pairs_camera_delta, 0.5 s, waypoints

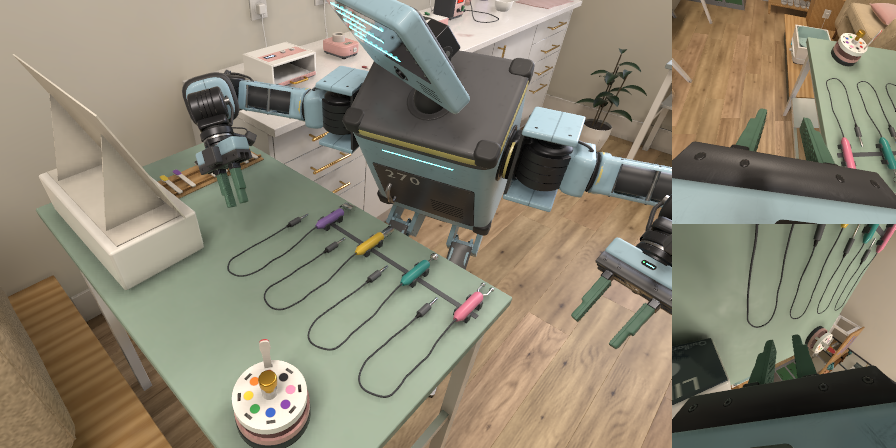R -211 -52 928, 29 96 -1, 84 -26 -48, 24. L 379 148 631, -63 77 8, -56 -52 64, 47. Base. Camera 685, 0 -77 -63

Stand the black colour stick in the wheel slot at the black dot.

R: position x=-61 y=-77 z=+114 rotation rx=+16.0 ry=+41.5 rz=-5.2 | L: position x=+0 y=+0 z=+0 rotation rx=+0.0 ry=+0.0 rz=-0.1 | base forward=+0 left=+0 turn_left=+0.0
